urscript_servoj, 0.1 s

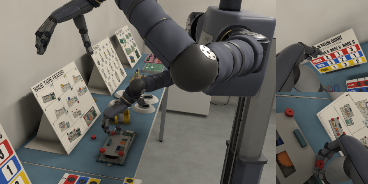R joints 0 39 -37 119 9 -62 36, 410 -171 50, 0 -1 -100, 97 24 0, 13, tips 15 32 124, 23 61 125, 6 60 125, -10 41 57, -21 40 53. L joints 92 51 -58 103 70 -98 44, 560 253 503, 0 0 -100, -100 0 0, 96, tips 15 12 123, 21 -106 124, 4 -106 125, -13 -107 122, -28 -104 102. Torso joints 862. Base. Camera 475 1068 699, -12 -93 -35, -99 10 7
servoj([0.0023, 0.6768, -0.6453, 2.0712, 0.1521, -1.0773, 0.6345]) # right
rq_move(220) # right
set_thumb([0.015, 0.032, 0.124]) # right
set_index([0.023, 0.061, 0.125]) # right
set_middle([0.006, 0.060, 0.125]) # right
set_ring([-0.010, 0.041, 0.057]) # right
set_little([-0.021, 0.040, 0.053]) # right
servoj([1.5988, 0.8904, -1.0068, 1.7982, 1.2179, -1.7073, 0.7755]) # left
rq_move(0) # left
set_thumb([0.015, 0.012, 0.123]) # left
set_index([0.021, -0.106, 0.124]) # left
set_middle([0.004, -0.106, 0.125]) # left
set_ring([-0.013, -0.107, 0.122]) # left
set_little([-0.028, -0.104, 0.102]) # left
set_torso([0.862])
set_base([0.000, 0.000, 0.0000])

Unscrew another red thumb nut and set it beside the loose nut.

servoj([0.1703, 0.8560, -0.7885, 2.0038, 0.5683, -0.8410, 0.2237]) # right
rq_move(255) # right
set_thumb([0.015, 0.045, 0.120]) # right
set_index([0.022, 0.054, 0.123]) # right
set_middle([0.006, 0.054, 0.123]) # right
set_ring([-0.011, 0.042, 0.056]) # right
set_little([-0.021, 0.041, 0.052]) # right
servoj([1.5983, 0.8927, -1.0060, 1.7985, 1.2189, -1.7068, 0.7739]) # left
